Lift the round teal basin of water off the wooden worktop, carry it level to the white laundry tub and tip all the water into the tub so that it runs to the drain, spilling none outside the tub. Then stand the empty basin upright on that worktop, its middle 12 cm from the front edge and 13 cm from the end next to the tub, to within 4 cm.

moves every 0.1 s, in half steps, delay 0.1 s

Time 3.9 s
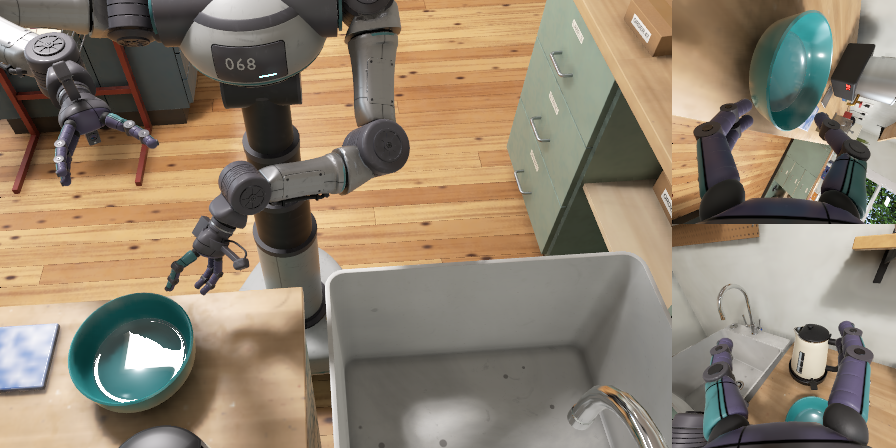C552 R433621368554507416416494445083t500450596i508549597m492549597e364617436 L439692370447566448451425455051t500532596i508469597m492469597e509673421

hold
hold
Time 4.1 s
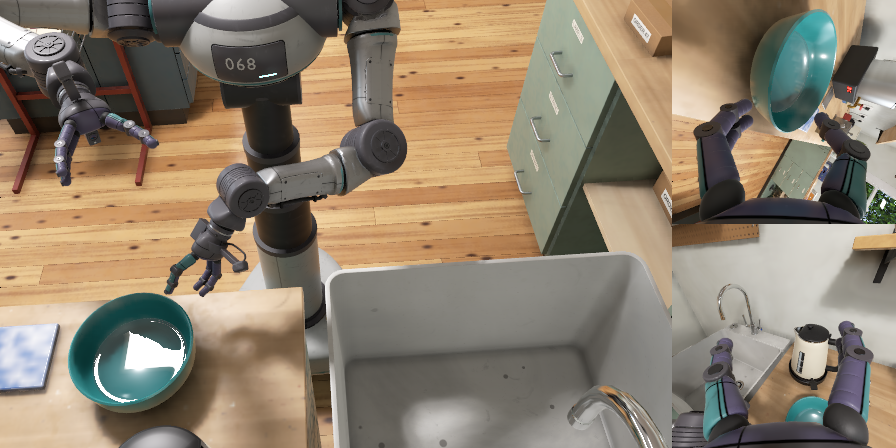C552 R433621368554507416416494445083t500450596i508549597m492549597e364617436 L438693370447567448452426453051t500532596i508469597m492469597e508673421

hold
L497506497503500497500t500496500i500503500m500503500
L494514495505500494500t500494500i500505500m500505500
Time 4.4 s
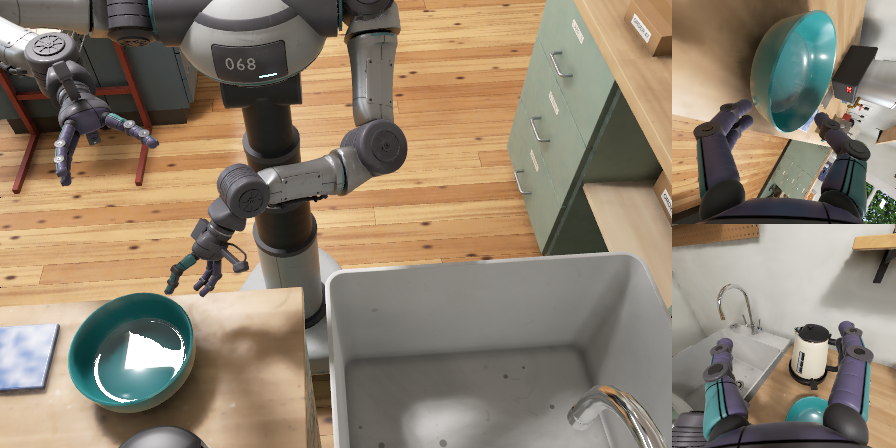C552 R433621368554507416416494445083t500450596i508549597m492549597e364617436 L438693370447567448452426453051t500532596i508469597m492469597e508673421

L488528492508500491500i500505500m500505500
L482542487511500488500i500505500m500505500
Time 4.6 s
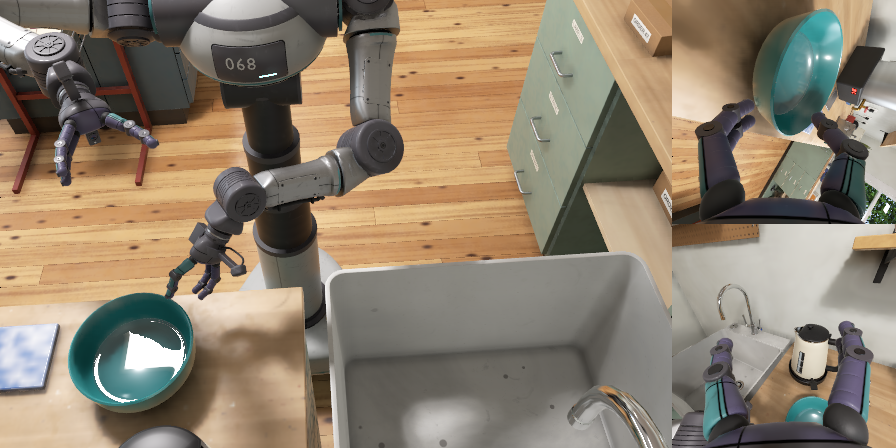C552 R433621368554507416416494445083t500450596i508549597m492549597e364617436 L437695369449570450450428451045t500528596i508472597m492472597e507673421

L481552482514500488500t500495500i500505500m500505500
L482558484514500488500i500505500m500505500
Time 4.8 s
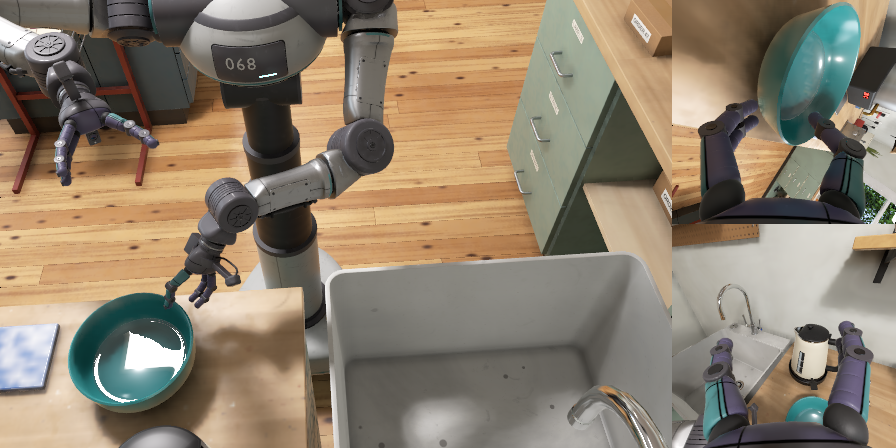C552 R433621368554507416416494445083t500450596i508549597m492549597e364617436 L435700368452574453447433448040t500526596i508474597m492474597e503672420

L484556485508500491500t500495500i500505500m500505500
L487552488505500494500t500495500i500505500m500505500
